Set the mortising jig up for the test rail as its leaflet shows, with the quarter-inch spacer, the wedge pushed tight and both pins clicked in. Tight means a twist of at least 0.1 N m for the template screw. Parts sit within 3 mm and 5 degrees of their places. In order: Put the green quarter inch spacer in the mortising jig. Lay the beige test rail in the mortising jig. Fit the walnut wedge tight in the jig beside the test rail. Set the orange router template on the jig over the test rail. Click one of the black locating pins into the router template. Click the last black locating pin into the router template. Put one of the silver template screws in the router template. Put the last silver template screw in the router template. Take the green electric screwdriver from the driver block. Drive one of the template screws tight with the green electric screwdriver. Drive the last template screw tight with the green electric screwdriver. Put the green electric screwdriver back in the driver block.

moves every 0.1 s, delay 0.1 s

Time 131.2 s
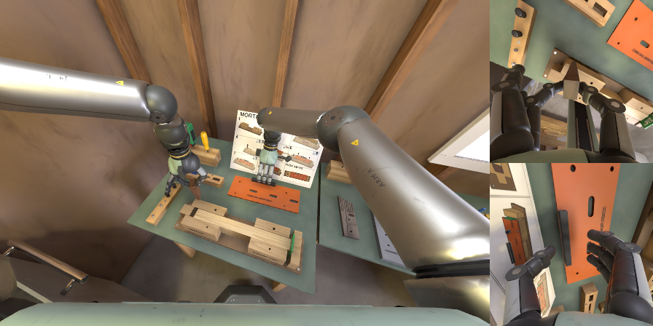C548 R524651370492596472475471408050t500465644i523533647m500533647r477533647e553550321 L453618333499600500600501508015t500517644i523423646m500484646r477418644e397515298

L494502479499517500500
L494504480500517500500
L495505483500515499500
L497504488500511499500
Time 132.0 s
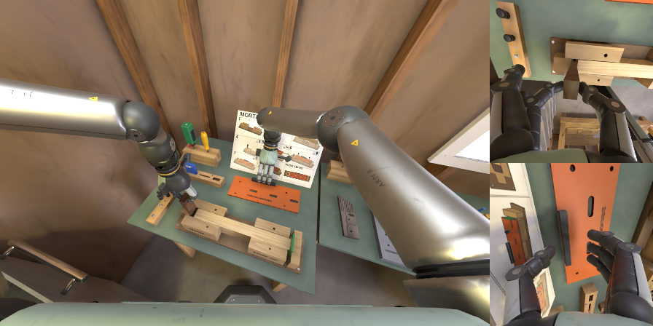C548 R524651370492596472475471408050t500465644i523533647m500533647r477533647e552550321 L449621321501600500596499470015t500517644i523423646m500484646r477418644e389517293

hold
L501499499
hold
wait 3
L502502499
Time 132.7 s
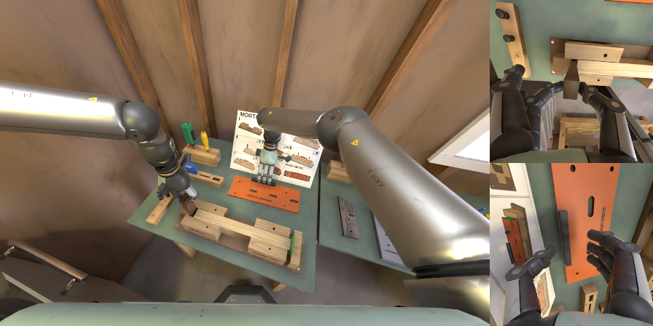C548 R524651370492596472475471408050t500465644i523533647m500533647r477533647e552550321 L449621321501600500595499470015t500517644i523423646m500484646r477418644e389517293

L502507499
L502514499
L503521498
L503524498e502518511
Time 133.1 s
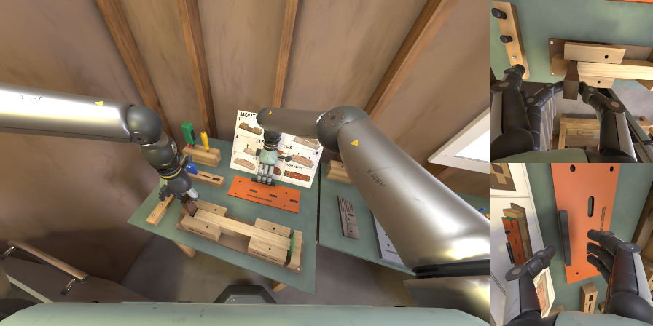C548 R524651370492596472475471408050t500465644i523533647m500533647r477533647e552550321 L450624322501600500595499470015t500517644i523423646m500484646r477418644e389519295

L503523498e501523511
L502517498e501519508
L501513498
L502508499
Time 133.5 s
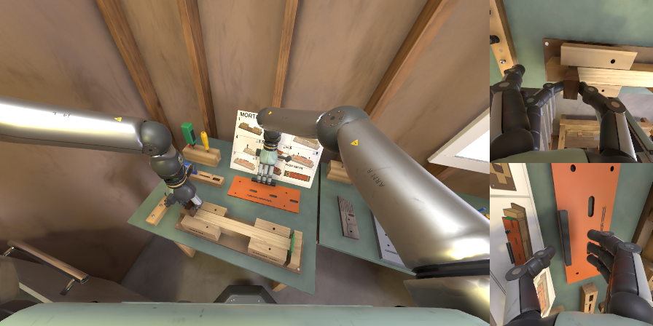C548 R524651370492596472475471408050t500465644i523533647m500533647r477533647e552550321 L450635321501600499595499470015t500517644i523423646m500484646r477418644e390527298

L502506498
hold
hold
hold
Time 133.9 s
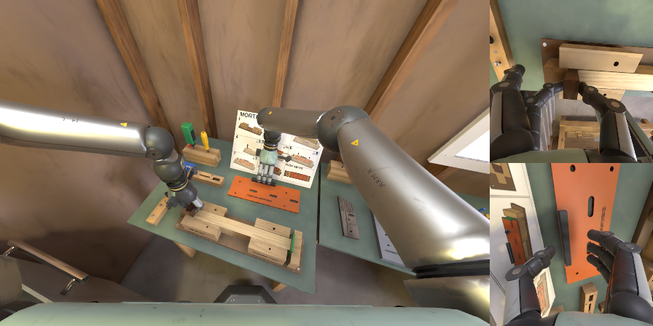C548 R524651370492596472475471408050t500465644i523533647m500533647r477533647e552550321 L451638321501600500595499470015t500517644i523423646m500484646r477418644e390529300

L501503499
L501505499
L500507499
L500509499
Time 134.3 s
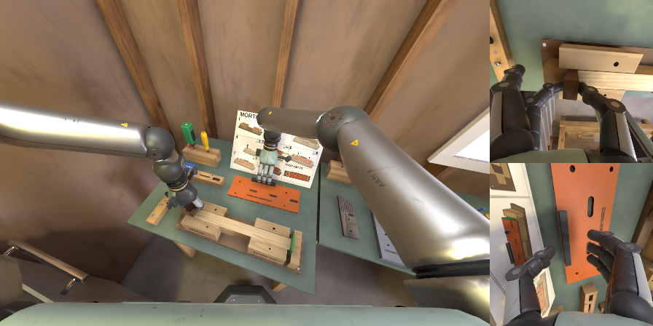C548 R524651370492596472475471408050t500465644i523533647m500533647r477533647e552551321 L451638322501600500595499470015t500516644i523423646m500484646r477418644e390530300

L500509499
hold
hold
hold
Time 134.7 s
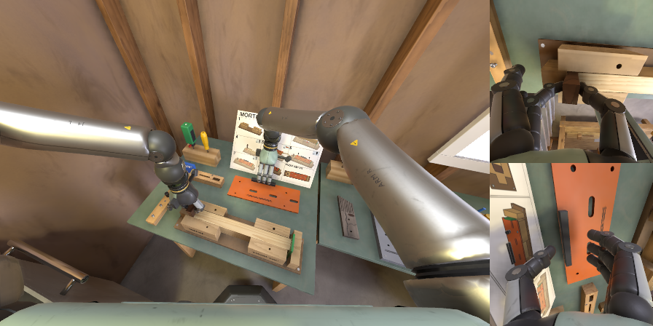C548 R524651370492596472475471408050t500465644i523533647m500533647r477533647e552551321 L451640321501600500595499470013t500516644i523423646m500485646r477418644e390531300

hold
L500500499t500487495m500521491
L500499499t500501500m500500501
Lm500499500
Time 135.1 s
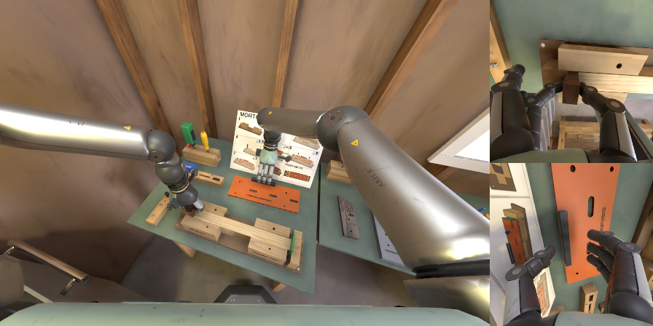C548 R524651370492596472475471408050t500465644i523533647m500533647r477533647e552550321 L451640321501600500595499470012t500516644i523423646m500486646r477418644e390531300

Lt500501500m500499500
Lt500501500m500500499
Lm500500499
Lt500504500i500498499m500496500r500499499
Lt500508500i500487493m500492500r500489493
Lt500509500i500481489r500487492
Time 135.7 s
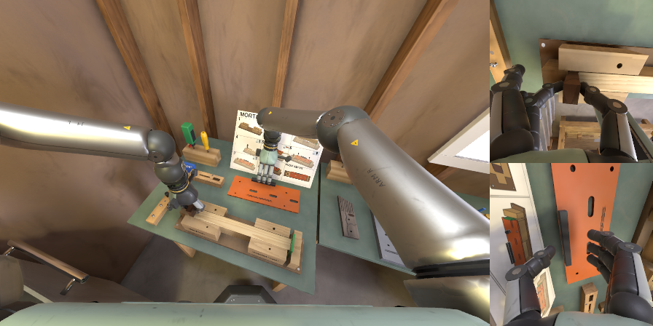C548 R524651370492596472475471408050t500465644i523533647m500533647r477533647e552550321 L451640321501600500595499470019t500520644i523422645m500483646r477418644e390531300

Lt500505500i500481488r500485490
L501498499r500488491
L501492499i500492493r500491493
L501485499
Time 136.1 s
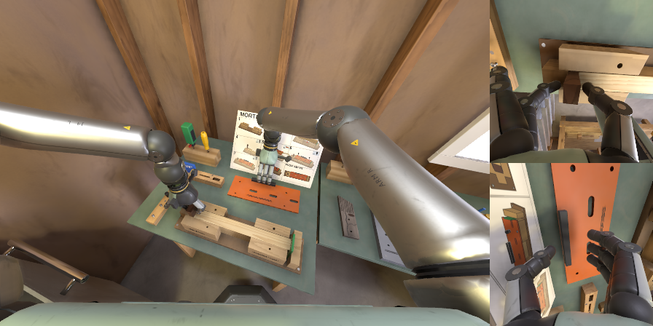C548 R524651370492596472475471408050t500465644i523533647m500533647r477533647e552550321 L451640321501600500595499470033t500527644i523404635m500476646r477405635e390531300

L501482499
L501482498500500501500i500498498
L501487498501500504500
L501493498502499507500
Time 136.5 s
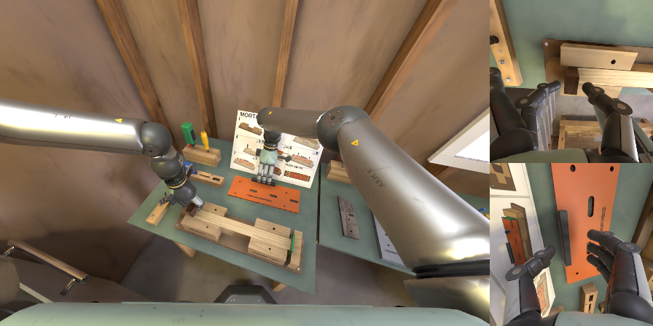C548 R524651370492596472475471408050t500465644i523533647m500533647r477533647e553550321 L451634321500600500595500470034t500527644i523398630m500475646r477398629e390527298

L501496499502499507500
L501497499502500505500
hold
L500499499500500501500
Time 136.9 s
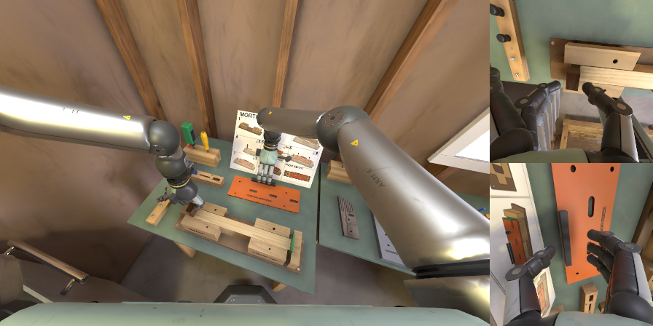C548 R524651370492596472475471408050t500465644i523533647m500533647r477533647e552551321 L450632321492600503595509471034t500527644i523398629m500475646r477398629e395524301

hold
hold
Lt500499501m500501501
Lt500496501m500504501
hold
